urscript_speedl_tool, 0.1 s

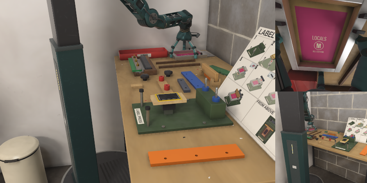R 263 401 1509, -7 100 -2, -26 -4 -96, 148, tips 0 -103 139, 82 48 144, -62 36 155. Base. Camera 412, -1 39 92, 100 4 0

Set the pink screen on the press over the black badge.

speedl(in_tool([-0.007, 0.003, -0.017, 0.00, 0.00, 0.00]), a=5)
rq_move(0)
set_thumb([0.000, 0.000, 0.000])
set_index([0.000, 0.000, 0.000])
set_middle([0.001, -0.010, 0.000])
set_base([0.000, 0.000, 0.00])
